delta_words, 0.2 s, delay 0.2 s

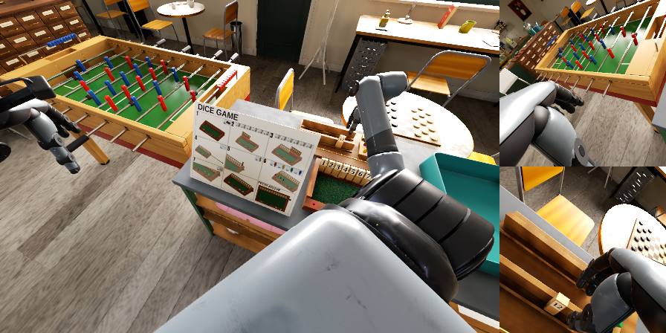R 426 517 572, -13 95 -27, 39 30 87, 34, tips 17 21 124, 26 72 124, 6 72 124, -13 40 67. L -363 270 244, 0 100 0, 56 0 -83, 96, tips 17 13 122, 29 -106 123, 6 -107 125, -18 -107 121. Base. Head -34 54. Camera 624, 0 81 59, 100 0 0

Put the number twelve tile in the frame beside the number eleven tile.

R left 10 down 20 away 7 tipright 1 open 1t500500500i500500500m500500500r500500499 L right 0 B500500500
